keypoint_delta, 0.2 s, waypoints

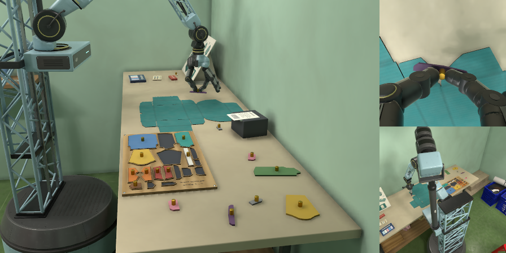R 45 517 1920, 1 100 0, 99 -1 -17, 7, tips 0 -17 175, 30 104 172, 0 13 178, -30 105 171. Base. Camera 582, 0 36 93, 100 0 0

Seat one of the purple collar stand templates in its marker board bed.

R498490437505500501491501499t500509497i500497502m500485494r500494504 B500500500
